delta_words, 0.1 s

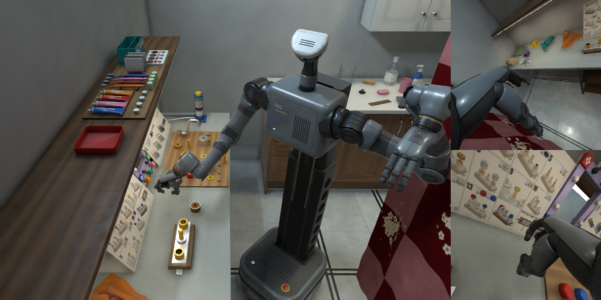R -257 1062 1103, 0 100 -2, -94 1 33, 17, tips 17 23 107, 26 70 109, 6 44 75, -13 40 67. L 486 613 724, 0 100 0, 69 0 72, 96, tips 17 13 122, 29 -106 123, 6 -107 125, -18 -107 121. Base. Camera 1158, 0 60 80, 100 0 0

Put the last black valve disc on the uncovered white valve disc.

R left 8 down 9 away 35 cw 9 close 1t500500500i501500500m500500500r500500500 L right 0 B500500500
